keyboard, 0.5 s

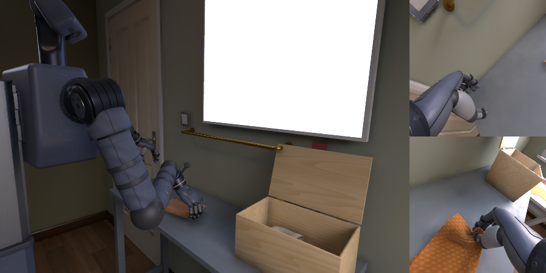R -39 478 936, 3 97 23, 87 9 -49, 0, tips 15 44 123, 21 57 125, 4 56 125, -13 51 122, -27 53 110. L -306 353 1291, 6 100 3, -86 6 -51, 51, tips 15 -14 124, 21 -80 126, 4 -80 126, -13 -80 121, -28 -82 109. Camera 506, 0 15 99, 100 -1 0

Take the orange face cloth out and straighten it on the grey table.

R> a5 f1 s19 i1 q1 l1 L> x1
